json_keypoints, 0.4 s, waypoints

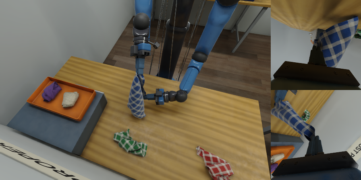R 528 -82 403, 74 22 -63, 28 76 59, 2. L 494 -60 121, 21 -95 -24, 97 22 -1, 2. Base. Camera 909 60 885, -49 -22 -84, -35 94 -4
{"right": {"points": [439.0, -108.5, 479.2, 525.3, -90.7, 397.0, 531.4, -74.1, 409.9]}, "left": {"points": [468.7, 53.4, 149.6, 505.1, -57.7, 120.4, 483.8, -62.6, 120.6]}, "base": [0.0, 0.0, 0.000]}

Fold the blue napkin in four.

{"right": {"points": [454.2, -94.6, 481.3, 537.3, -76.7, 395.7, 543.9, -59.1, 408.9]}, "left": {"points": [455.0, 79.8, 176.4, 496.6, -28.8, 144.8, 474.7, -35.2, 146.3]}, "base": [0.0, -0.1, 0.000]}
